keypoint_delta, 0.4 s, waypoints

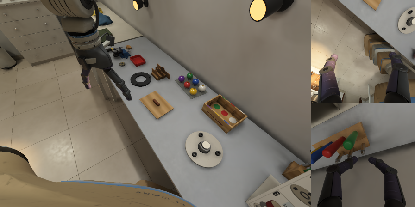R 664 555 154, 17 99 3, -18 0 98, 26, tips 0 -22 146, 0 21 146. L -152 290 290, 0 100 0, 94 0 -33, 126, tips 0 75 146, 0 -74 147. Base. Camera 1464, 0 77 63, 100 0 0

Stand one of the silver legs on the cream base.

R500531499502500504502500495t500502500i500498500 L500500500500500500500500500
